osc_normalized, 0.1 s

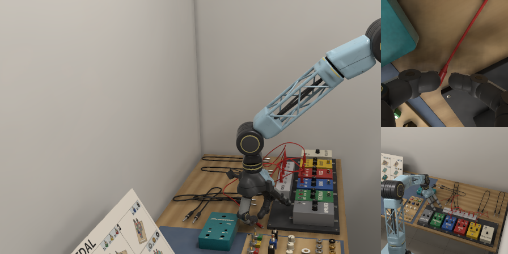R 649 163 21, -4 -11 -99, -36 -92 12, 9, tips 0 -17 158, 30 125 157, 0 15 160, -30 122 159. Base. Camera 241 1500 722, 41 -87 -27, -91 -41 -5

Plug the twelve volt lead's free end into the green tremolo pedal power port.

[0.000, 0.001, -0.014, 0.000, 0.000, 0.000, 0.88, 0.000, 0.000, 0.000, 0.000, 0.000, 0.000, 0.000, 0.000, 0.000, 0.000, 0.000, 0.000, 0.000, 0.000, 0.000]
